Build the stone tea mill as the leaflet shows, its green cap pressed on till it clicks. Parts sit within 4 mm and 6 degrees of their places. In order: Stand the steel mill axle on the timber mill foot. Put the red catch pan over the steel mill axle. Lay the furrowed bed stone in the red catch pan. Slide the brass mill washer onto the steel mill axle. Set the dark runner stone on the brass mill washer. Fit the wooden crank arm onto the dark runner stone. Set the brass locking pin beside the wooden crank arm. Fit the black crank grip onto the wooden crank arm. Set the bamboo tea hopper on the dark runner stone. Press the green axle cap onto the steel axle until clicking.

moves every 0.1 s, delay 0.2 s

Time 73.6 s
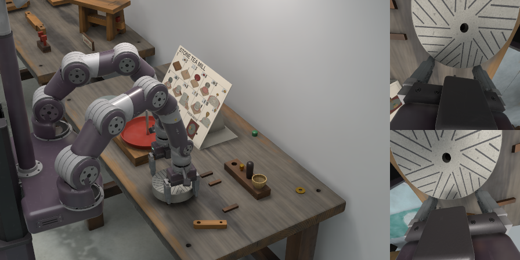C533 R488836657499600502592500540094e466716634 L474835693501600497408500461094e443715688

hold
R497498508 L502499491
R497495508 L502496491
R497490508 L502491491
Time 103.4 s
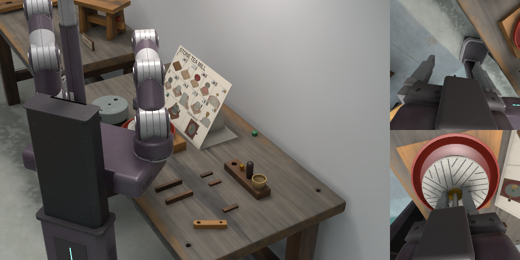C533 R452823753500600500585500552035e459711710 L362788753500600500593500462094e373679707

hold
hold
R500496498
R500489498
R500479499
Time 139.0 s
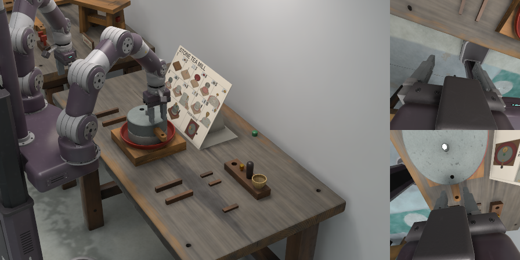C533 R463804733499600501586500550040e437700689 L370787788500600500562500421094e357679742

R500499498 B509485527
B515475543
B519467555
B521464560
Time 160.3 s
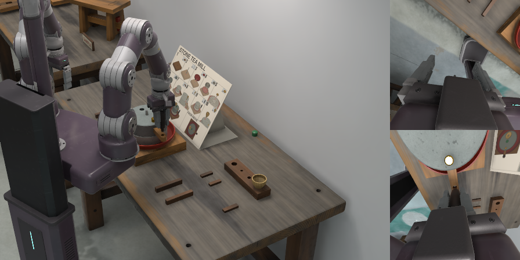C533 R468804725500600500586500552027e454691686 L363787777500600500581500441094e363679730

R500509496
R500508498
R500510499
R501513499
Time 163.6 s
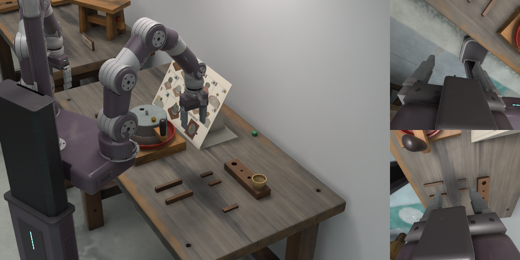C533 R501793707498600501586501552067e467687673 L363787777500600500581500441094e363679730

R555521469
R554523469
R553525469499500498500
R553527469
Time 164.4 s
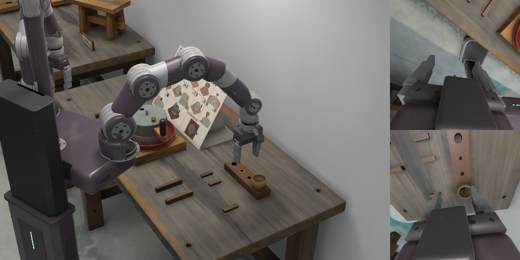C533 R548813681498600500586501552072e500710665 L364787777500600500581500441094e363679730

R508518495
R501510498
hold
hold
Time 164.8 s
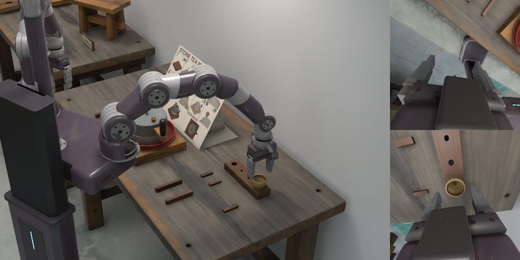C533 R558824676499600500586501552072e508722663 L364787777500600500581500441094e363679730

hold
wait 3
R498499500
hold
hold
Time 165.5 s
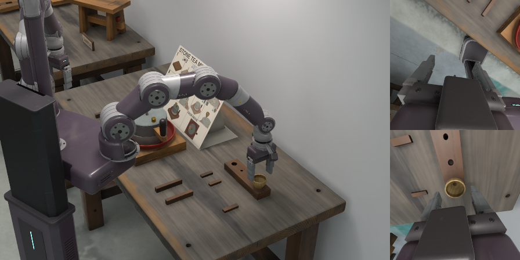C533 R558825676500600500586500552072e508723663 L364787777500600500581500441094e363679730

hold
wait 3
R499503501
R499508502
R499515501
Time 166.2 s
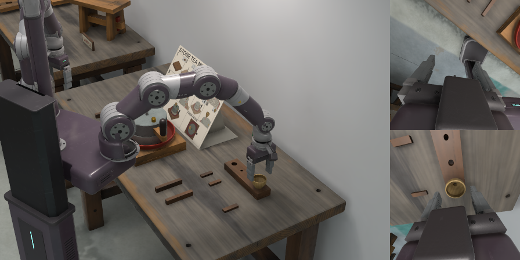C533 R558825676500600500586500552072e508723663 L364787777500600500581500441094e363679730

R499519500
R499517500
R499511500500499499500
R499504500
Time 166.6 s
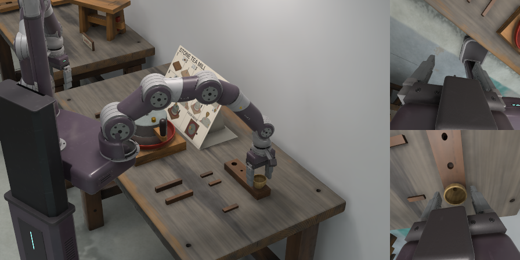C533 R558833677499600500586500552072e509727664 L364787777500600500581500441094e363679730

hold
hold
R499499499500501500475
hold
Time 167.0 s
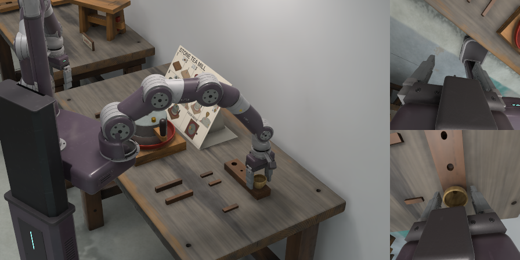C533 R558835677500600500585500552072e510729664 L364787777500600500581500441094e363679730

hold
R499499500
R499499500500499500493
R499499500500499500504
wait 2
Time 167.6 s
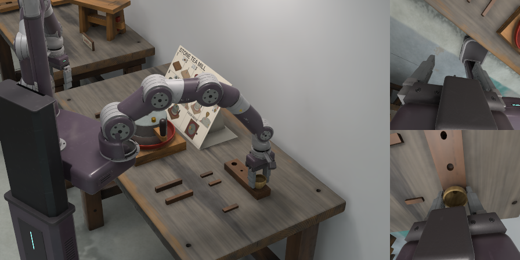C533 R558835677500600500585500552053e510730664 L364787777500600500581500441094e363679730

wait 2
R499492499
R498484500
R495476502
R491469507
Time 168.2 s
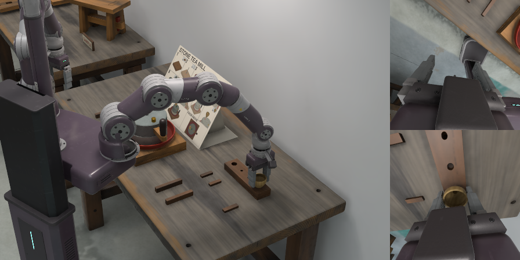C533 R558833677500600500585500552053e509729664 L364787777500600500581500441094e363679730

R479465516
R467465525
R459468531
R455470534
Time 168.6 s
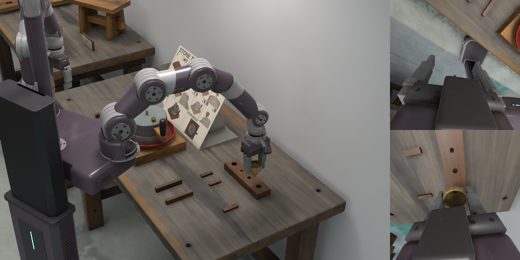C533 R551820682501600500585499552053e504717666 L364787777499600500581500441094e363679730

R453472535
R452473536
R452475536
R451476537
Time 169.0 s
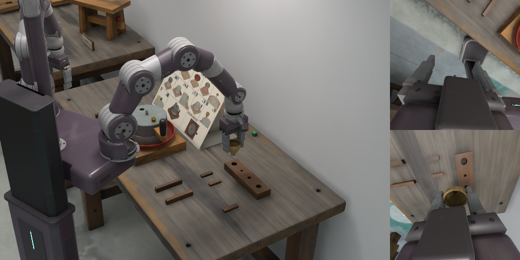C533 R532807697501600499585499552053e490702672 L363787777500600500581500441094e363679730

R452479537
R451480537
R451482537
R450483538
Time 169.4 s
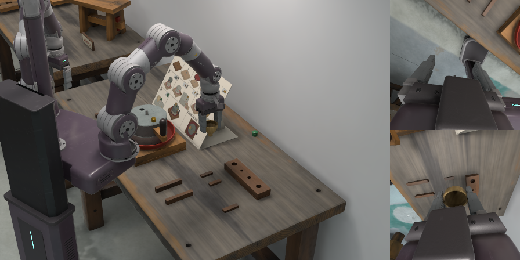C533 R511797713501600499585499552053e475693678 L363787777500600500581500441094e363679730

R449485538501500502500
R449488538
R449491538
R448492539
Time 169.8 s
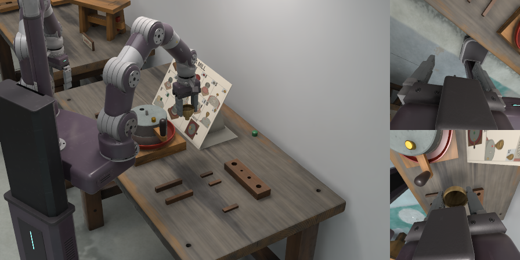C533 R490791729501600499585500552053e463689683 L363787777500600500581500441094e363679730

R448494539
R448497538
R448502538
R450507537
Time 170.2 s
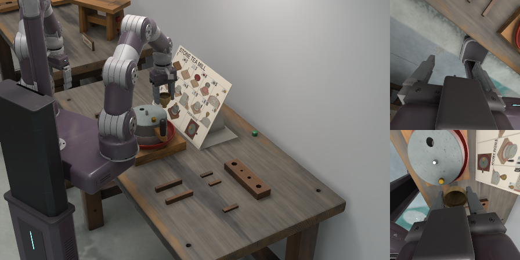C533 R467788746501600499585500552053e453690691 L363787777500600500581500441094e363679730

R459516530
R469523523
R482521513
R493516504
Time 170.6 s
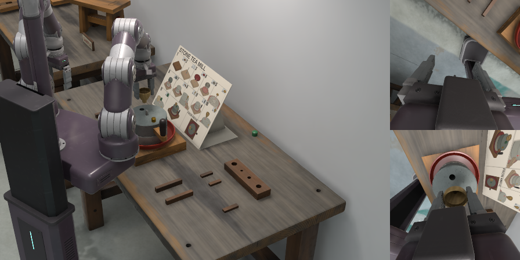C533 R448793761501600499585500552053e444697702 L363787777500600500581500441094e363679730

R498509500
hold
hold
hold
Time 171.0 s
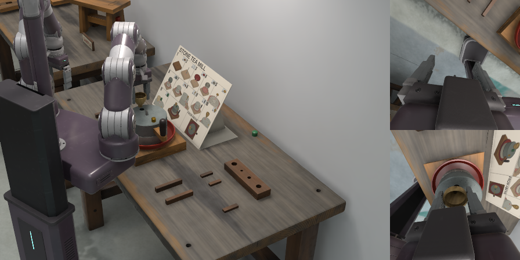C533 R445799763500600500585500552053e442702707 L363787777500600500581500441094e363679729

hold
R501499498
hold
R501499498
R501499498
hold
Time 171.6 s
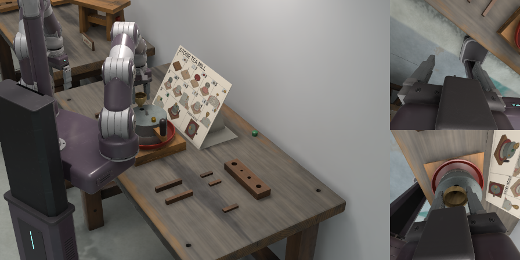C533 R445799763500600500585500552053e442702706 L363787777500600500581500441094e363679730

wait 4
R502502498
R503506497501501500500
R503507497
R502506498
R501508498
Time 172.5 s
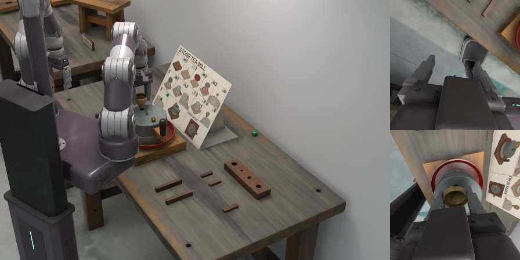C533 R446800763500600500586500552053e443703707 L363787777500600500581500441094e363679730

R500509498
R500508499
R500506499
hold
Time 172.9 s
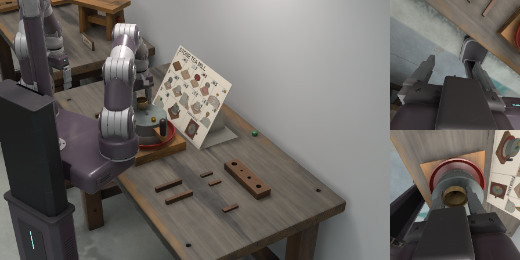C533 R446804762500600500586500551053e443705708 L363787777500600500581500441094e363679730

R500500498
hold
hold
R500500499500500500516
hold
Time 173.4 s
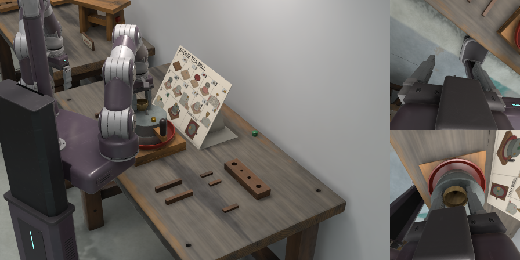C533 R446806763500600501586499552053e443705708 L363787777500600500581500441094e363679730

hold
hold
R500496498
R500491498
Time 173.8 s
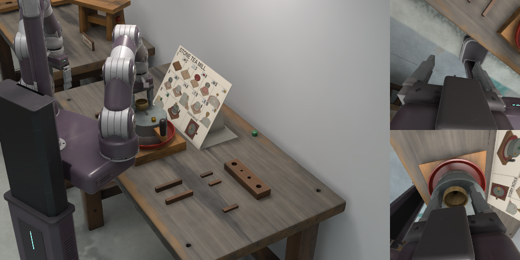C533 R446806763500600500586499552069e443706708 L363787777500600500581500441094e363679730

R500484499
R500477499
R500476499
R500482498
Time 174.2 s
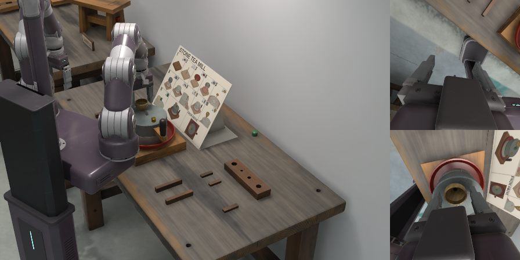C533 R446801763500600501586499552069e443704707 L363787777500600500581500441094e363679730

R501489499
R501495499
hold
hold
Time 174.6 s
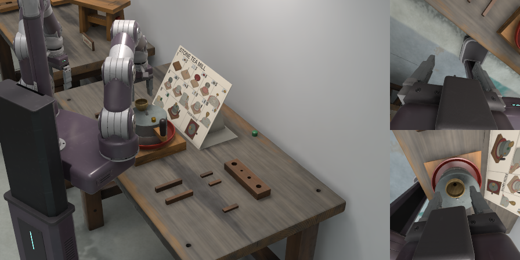C533 R446795763500600501586499551069e443700704 L363787777500600500581500441094e363679730

B501499501
B508496510
B520489527
B533482544
B542477555
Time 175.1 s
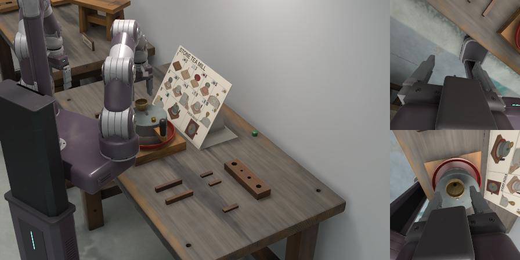C533 R446794763501600501585499553069e444700706 L363787777500600500581500442094e364679730

B546476559
B543478555
B535482546
B522488530
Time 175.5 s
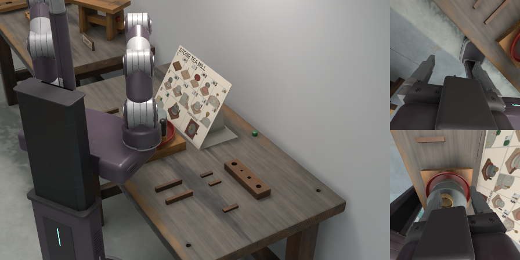C533 R448795780500600501576500565069e454700722 L364787780500600500589500455094e371679733

B508495512
hold
hold
hold
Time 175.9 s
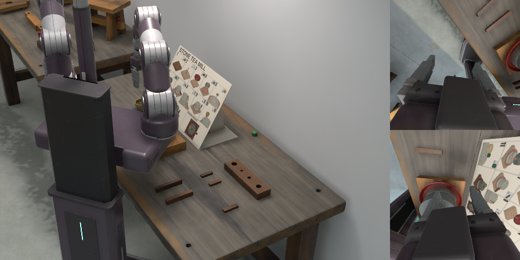C533 R447795791500600500569500572069e458699733 L363787783500600500593500464094e375679736

hold
hold
hold
hold
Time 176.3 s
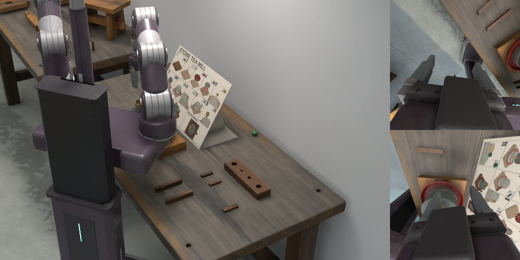C533 R446795790500600501569499572069e458700733 L362787782500600500593500464094e375679736

hold
hold
R507499495500501500500
R515498490500502500496
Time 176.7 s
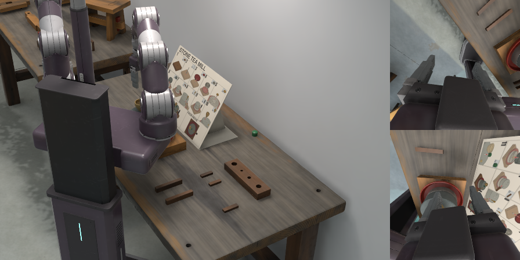C533 R446795790500600501569499572069e458700733 L362787782500600500593500464094e375679736

R525497481501506501500
R535497473501510501497
R541496469501513501500
R544497468502514501497
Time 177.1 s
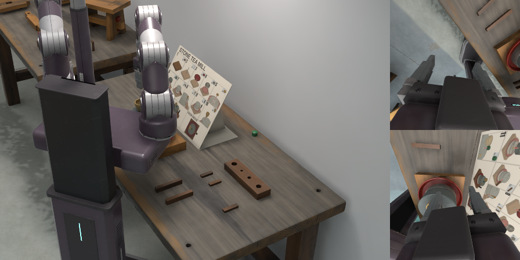C533 R452794786500600501573499569065e462696729 L362787783500600500593500464094e375679736

R544499467502514501500
R543500467501514501496
R544500466501515500500
R543501467501514500497
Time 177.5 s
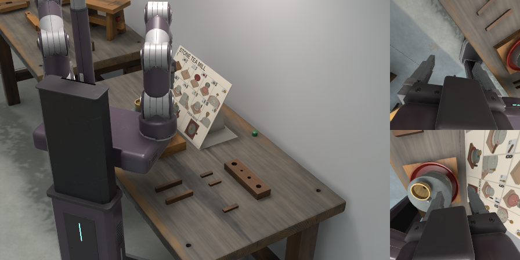C533 R470794772498600505585500553059e471689719 L363787782500600500593500464094e375679736

R543503467501514500500
R544505467501514500496
R545506468501514500500
R546506470501514499496
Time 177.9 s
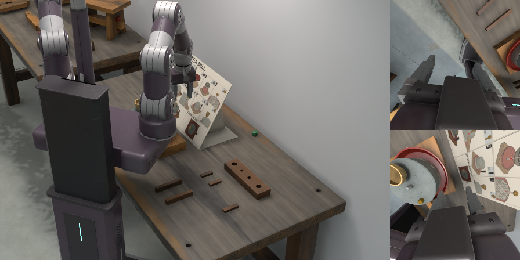C533 R489795758497600507594500533052e479686710 L363787782500600500593500464094e375679736

R547508472502515499500
R548510474502515499500
R550511479501514499500
R551513485501513499500
